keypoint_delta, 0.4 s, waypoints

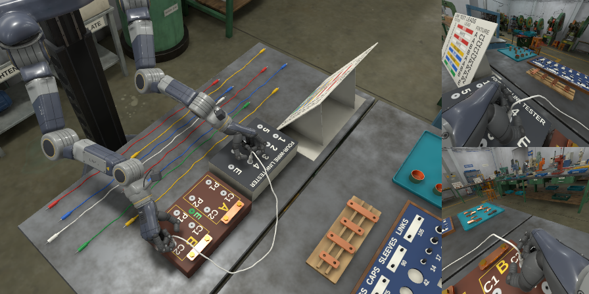R -131 973 439, 71 69 -13, -19 0 -98, 17, tips 17 26 107, 16 73 109, 6 44 77, -10 40 66, -21 39 59. L 96 947 704, 24 69 -68, -94 0 -33, 17, tips 18 -26 107, 16 -73 109, 6 -44 77, -10 -40 66, -22 -39 59. Base. Camera 1058, 0 78 62, 100 1 0

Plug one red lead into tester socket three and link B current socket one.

R450481494499499496501499504t500500500i501495499m500500498r500500499l501501500 L499481551503501502495501499t500500500i501505499m500500498r500500500l501500500 B500500500
